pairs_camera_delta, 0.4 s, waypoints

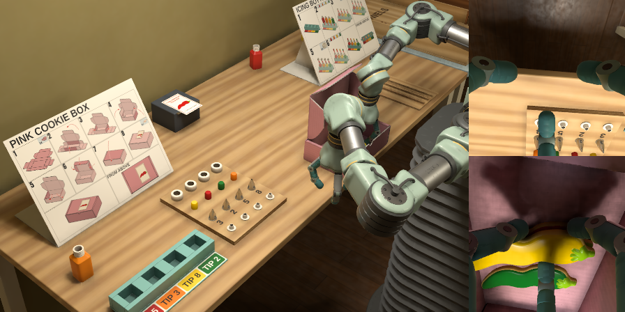R 384 -50 1935, -7 77 63, 46 59 -66, 43, tips 0 -28 145, 26 15 146, -28 15 147. L 250 89 1550, -1 81 59, -7 59 -81, 59, tips 0 38 139, 32 -19 139, -32 -19 139. Base. Camera 1123, 1 -81 -59

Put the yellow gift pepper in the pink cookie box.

R: position x=+0 y=+0 z=+0 grip=-2 thumb thumb_x=+0 thumb_y=-1 thumb_z=+0 index index_x=+0 index_y=+1 index_z=+0 middle middle_x=+0 middle_y=+1 middle_z=+0 | L: position x=+0 y=+0 z=+0 grip=+1 thumb thumb_x=+0 thumb_y=-1 thumb_z=+0 index index_x=+0 index_y=+0 index_z=+0 middle middle_x=+0 middle_y=+0 middle_z=-1 | base forward=+0 left=+0 turn_left=+0.0
